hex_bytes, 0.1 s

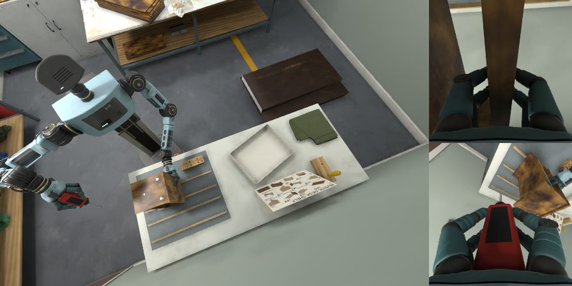R -663 807 21, 39 86 -34, 61 3 79, 35, tips 19 -27 129, 19 24 130, -19 25 130, -19 -24 130. L -317 1142 120, 33 0 -94, 94 -5 33, 9, tips 19 12 130, 19 -13 131, -19 -13 131, -19 12 131. Base. Camera 1335, -4 94 34, 100 4 0

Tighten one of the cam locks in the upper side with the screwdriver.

7928F980E7BB8847A8D27800800800800800800800800800800800800800800800800800800FFF800800800800800800800800800800800800800800800
